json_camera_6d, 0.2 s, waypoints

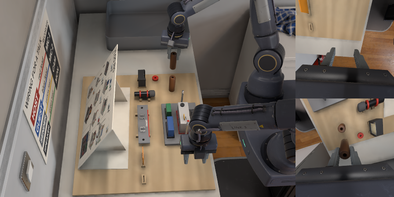R 111 -182 1568, 0 64 77, -98 -14 11, 26. L 158 204 1219, 0 64 77, 100 -3 3, 50. Base. Camera 1263, 0 -64 -77
{"right": {"position": [0.111, -0.182, 1.568], "rotation": [-0.179, 0.754, -0.632, -0.984, -0.140, 0.112], "gripper": 0.026}, "left": {"position": [0.158, 0.204, 1.219], "rotation": [-0.047, -0.765, 0.642, 0.999, -0.035, 0.032], "gripper": 0.050}, "base": [0.000, 0.000, 0.000]}

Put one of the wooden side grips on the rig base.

{"right": {"position": [0.119, -0.170, 1.521], "rotation": [-0.119, 0.761, -0.638, -0.993, -0.094, 0.074], "gripper": 0.000}, "left": {"position": [0.158, 0.204, 1.219], "rotation": [-0.047, -0.765, 0.643, 0.999, -0.035, 0.032], "gripper": 0.050}, "base": [0.000, 0.000, 0.000]}
